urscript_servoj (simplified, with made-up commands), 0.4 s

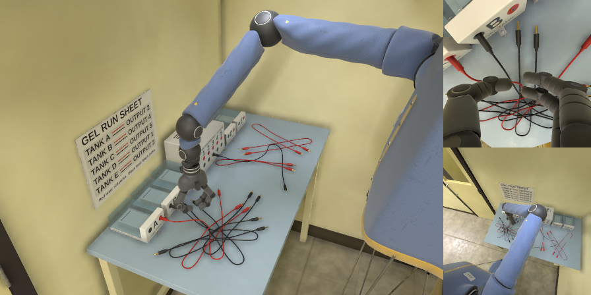R joints 94 10 -128 89 -52 5 -71, 757 23 58, -2 1 -100, -49 -87 0, 17, tips 0 -20 158, 15 19 160, -15 19 160. Torso joints 904. Base. Camera 136 843 1016, 43 -71 -55, -86 -51 -2
servoj([1.6359, 0.1699, -2.2304, 1.5502, -0.9143, 0.0905, -1.2474])
rq_move(227)
set_thumb([0.000, -0.020, 0.158])
set_index([0.015, 0.019, 0.160])
set_middle([-0.015, 0.019, 0.160])
set_torso([0.904])
set_base([0.000, 0.000, 0.0000])

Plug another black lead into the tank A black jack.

servoj([1.5670, 0.1725, -2.2291, 1.5135, -0.9109, 0.0386, -1.6406])
rq_move(226)
set_thumb([0.000, -0.021, 0.158])
